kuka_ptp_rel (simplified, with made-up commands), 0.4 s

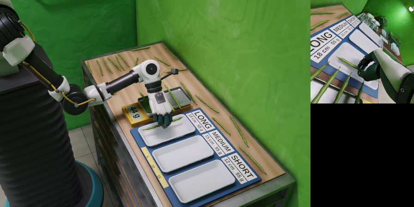R joints 23 13 80 -25 -102 84, 463 -434 56, 0 0 -100, -9 -100 0, 7, tips 15 36 124, 24 57 126, 6 58 125, -10 41 63, -21 40 57. Torso joints 428. Base. Camera -47 -1241 966, 38 66 -65, 86 -50 0

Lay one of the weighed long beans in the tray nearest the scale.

PTP_REL {A1 0.33, A2 -0.50, A3 -2.45, A4 -0.55, A5 1.00, A6 2.79}
GRIP(0.0)
